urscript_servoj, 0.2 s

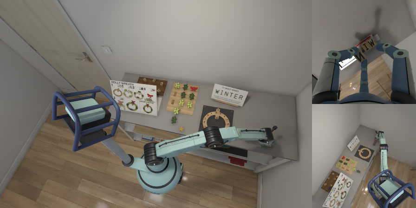R joints 67 63 52 13 43 80, 320 -698 932, 22 -29 -93, -89 -45 -7, 43, tips 0 -24 147, 36 20 147, -20 12 146. Torso joints 316. Base. Camera -186 -265 2266, 41 28 -87, 28 -95 -17
servoj([1.1612, 1.1073, 0.8989, 0.2312, 0.7480, 1.3951])
rq_move(178)
set_thumb([0.000, -0.024, 0.147])
set_index([0.036, 0.020, 0.147])
set_middle([-0.020, 0.012, 0.146])
set_torso([0.316])
set_base([0.000, 0.000, 0.0000])

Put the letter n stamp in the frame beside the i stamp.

servoj([1.1605, 1.1473, 0.8656, 0.2345, 0.7337, 1.3965])
rq_move(205)
set_thumb([0.000, -0.016, 0.144])
set_middle([-0.013, 0.002, 0.142])
